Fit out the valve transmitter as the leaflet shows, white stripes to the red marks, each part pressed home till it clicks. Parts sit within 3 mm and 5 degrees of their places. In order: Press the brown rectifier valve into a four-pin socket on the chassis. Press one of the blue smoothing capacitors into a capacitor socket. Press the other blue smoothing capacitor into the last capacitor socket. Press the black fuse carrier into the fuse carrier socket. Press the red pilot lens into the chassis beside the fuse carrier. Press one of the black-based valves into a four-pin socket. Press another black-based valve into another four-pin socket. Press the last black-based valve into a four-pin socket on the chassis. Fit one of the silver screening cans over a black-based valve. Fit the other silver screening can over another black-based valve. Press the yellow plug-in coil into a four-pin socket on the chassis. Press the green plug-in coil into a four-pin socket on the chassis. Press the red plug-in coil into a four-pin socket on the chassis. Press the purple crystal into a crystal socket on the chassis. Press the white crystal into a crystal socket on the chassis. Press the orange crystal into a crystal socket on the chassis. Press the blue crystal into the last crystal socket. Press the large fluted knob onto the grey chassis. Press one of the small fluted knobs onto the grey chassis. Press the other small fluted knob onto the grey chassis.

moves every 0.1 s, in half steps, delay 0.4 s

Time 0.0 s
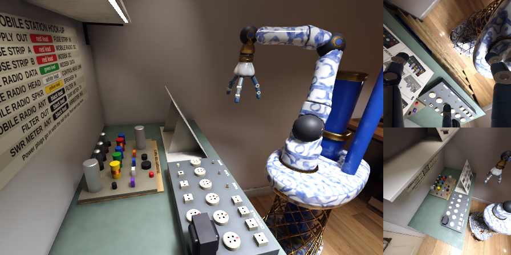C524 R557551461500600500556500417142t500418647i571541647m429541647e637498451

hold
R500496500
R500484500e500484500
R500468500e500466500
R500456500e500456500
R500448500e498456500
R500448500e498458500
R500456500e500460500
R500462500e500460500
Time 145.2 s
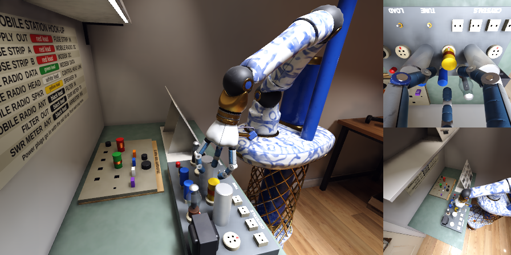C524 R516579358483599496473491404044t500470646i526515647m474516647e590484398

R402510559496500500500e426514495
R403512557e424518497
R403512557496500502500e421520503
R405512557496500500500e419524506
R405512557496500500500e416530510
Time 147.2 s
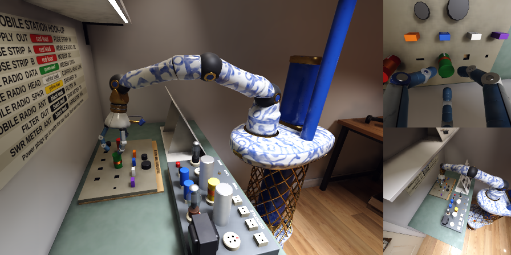C524 R426596409488598484474481405044t500470646i526515647m474516647e513517417

R500504500
R500516498
R500530498
R500534500
R502530500
R500520500
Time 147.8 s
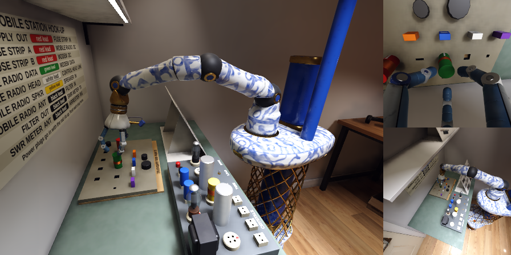C524 R426596409487598483474481406044t500470646i526515647m474516647e513518416

R500512500
R500506502
hold
hold
hold
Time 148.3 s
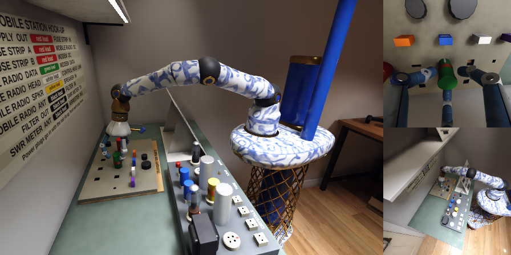C524 R426604408487598483474480406044t500470646i526515647m474516647e512521416

Rt500504501i496498500m505497500
hold
Rt500504500i496498500
Rt500506500i496498500m505497500
Rt500506500i496498500m505497500
Rt500505500i496498500
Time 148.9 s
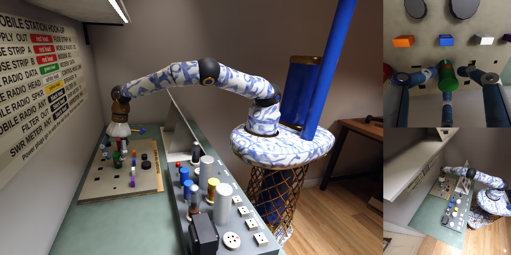C524 R426605408487598483474480406041t500472647i525514647m475515647e512521416

Rt500504498i495497498m506496497
Rt500512494i484491492m516491491
Rt500519490i475485485m525485485
Rt500521489i473485484m526485484
R500488500i474485484
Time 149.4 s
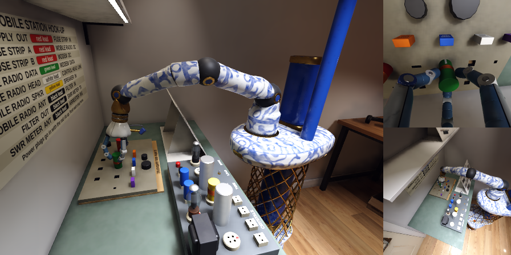C524 R426604409487598483474481406031t500477647i521513647m480512647e512521416

R502466498m524486485
R510442497
R525426495e525452489
R548424490500500498500e545438477
R573434482
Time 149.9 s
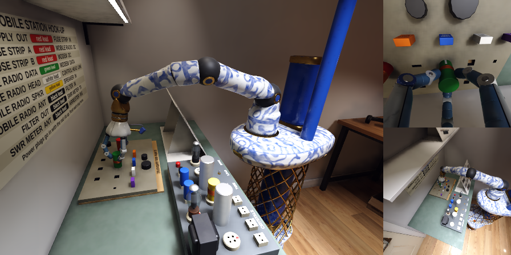C524 R426602408487598483474481405028t500478646i520512646m482511646e512519416

R591446481
R601460480502500498500
R605472478502500496500
R608480477502500496500e586442484
R610484477504500497500
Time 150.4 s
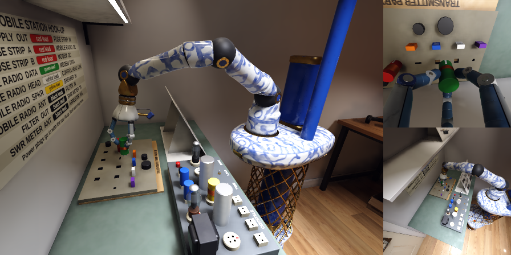C524 R438585406487598483474480406028t500479646i520512646m482511646e522506412

R610488475
R608492477502500496500
R610494477502500496500
R610494475502500496500e582462520
R610496475502500496500
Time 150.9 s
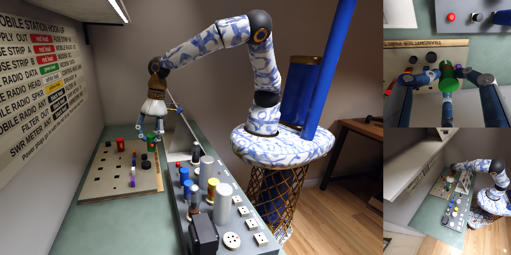C524 R467579400488598485474482405028t500479646i520512646m482511646e546487408

R604504476
R593514479502500496500
R572522484
R545530491502500498500
R523526497
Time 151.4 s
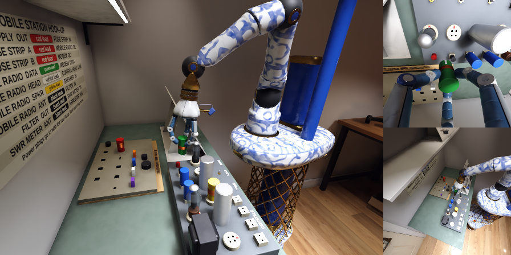C524 R498578393489598486473483405028t500479646i520512646m482511646e572473416

R508512499
R502502500
hold
hold
R498516500498502498500
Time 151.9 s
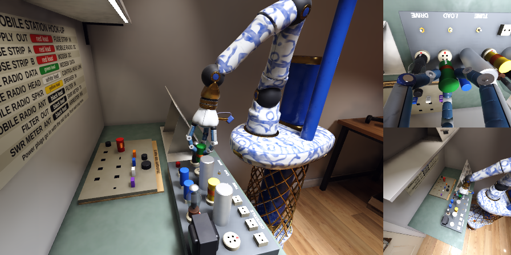C524 R509584391490599487473485405028t500479646i520512646m482511646e577472418

R498532502496502498500
R498534502e483512478
R500528502e490512481
R502516500
hold
hold
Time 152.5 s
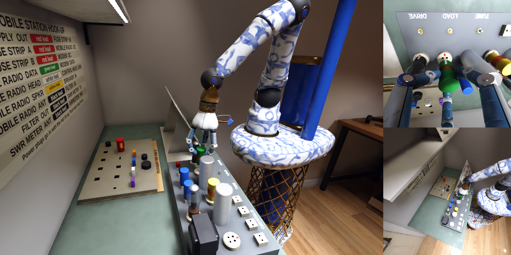C524 R509588391491599486472484405028t500479646i520512646m482511646e574473416

R500502500
R498504498498500500500
R498504500i474484483m525487485
R498502502
R500502500
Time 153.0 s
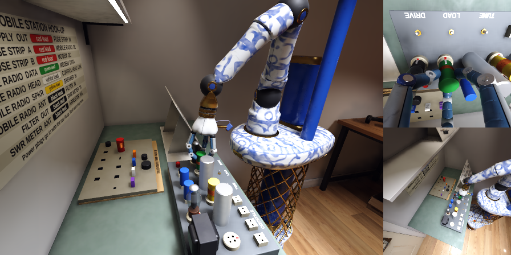C524 R509591391491599486472484405028t500479646i520512646m482511646e573475413

R500502498
R500508500
R500516500
R502520500
R502520502
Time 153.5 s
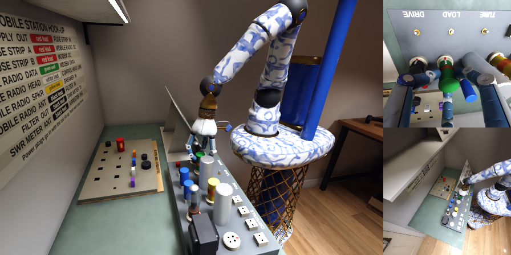C524 R509593390491598485472483406028t500479646i520511646m482511646e572475413

R500526500
R500530500i475485485m524484485
R500528500
R500524498502500498500
R500508496
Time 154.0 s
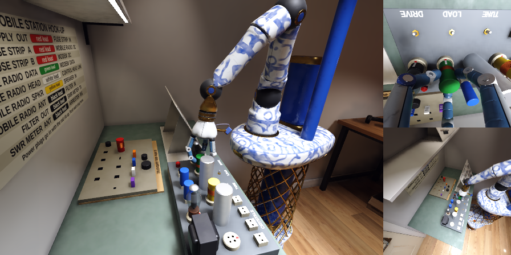C524 R509595391491598484472482406027t500480645i520512645m482512645e570476412

R500492496
R500490498
hold
hold
Rt500515493i480489490m519489490
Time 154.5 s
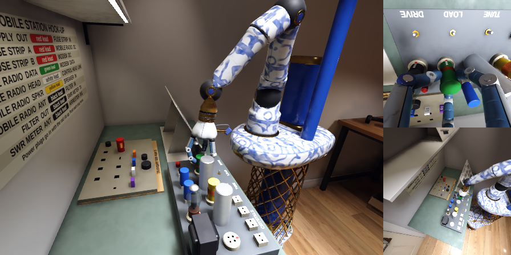C524 R509595391491598484472482406028t500481644i520513645m482513645e570476412

Rt500505498i493496497m507496497
Rt500499500i500501500m499500500
Rt500499500i501501500m499501500
Rt500499500i501501500m499501500
Rt500499499i502501499m499501499
Rt500497499i502501499m498501499
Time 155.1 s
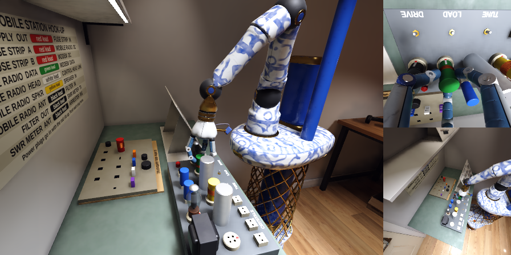C524 R509594390492599485472483406030t500478646i521512646m481512646e571476412

hold
hold
Rt500498501i500500501m497501501
Rt500498501i501500501m497501501
Rt500498501m497501501
Rt500498501
